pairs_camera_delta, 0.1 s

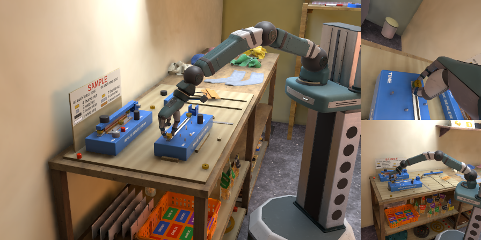R -44 53 1498, -3 92 39, -84 19 -50, 8, tips 13 30 124, 17 62 125, 7 43 64. Base. Camera 701, 1 -93 -37

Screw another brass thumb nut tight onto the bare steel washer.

position x=+0 y=+0 z=+1 rotation rx=-4.6 ry=+8.0 rz=+0.0 grip=-8 thumb thumb_x=+4 thumb_y=+17 thumb_z=-5 index index_x=+2 index_y=-15 index_z=-6 middle middle_x=+0 middle_y=+1 middle_z=-1 | base forward=+0 left=+0 turn_left=+0.0
